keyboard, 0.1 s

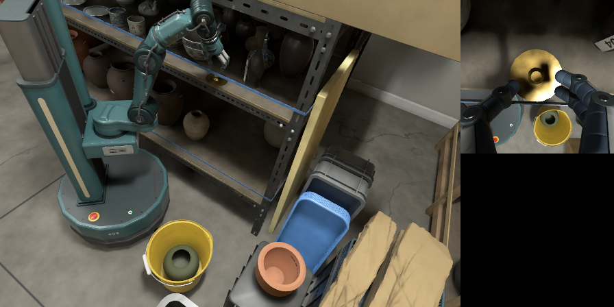R 8 514 914, 24 90 37, 88 -4 -47, 37, tips 0 -26 122, 10 25 123, -10 25 123. Camera 1424, 8 73 68, 99 -11 0

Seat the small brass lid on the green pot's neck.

> d1 f9 w2 k1 j1
